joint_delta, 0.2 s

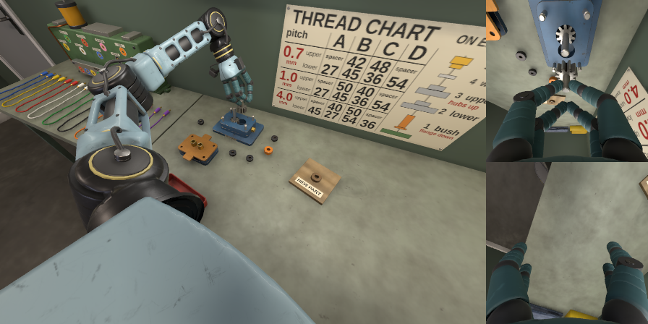R joints 168 50 -147 116 -47 87 172, 376 -249 270, -1 0 -100, 66 75 -1, 112, tips 19 -66 131, 19 66 131, -19 66 131, -19 -66 131. L joints 67 76 -54 73 -70 95 14, 483 451 150, 13 -48 -87, 96 27 0, 5, tips 19 9 131, 19 -12 131, -19 -5 130, -19 5 130. Torso joints 681. Base. Head 47 52. Camera 104 56 514, 42 44 -79, 73 -68 0

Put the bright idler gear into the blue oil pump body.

Ri500500500m500500500r500500500 L459508487509509453479495t500485493i501524487m500520489r500480489 B500500500
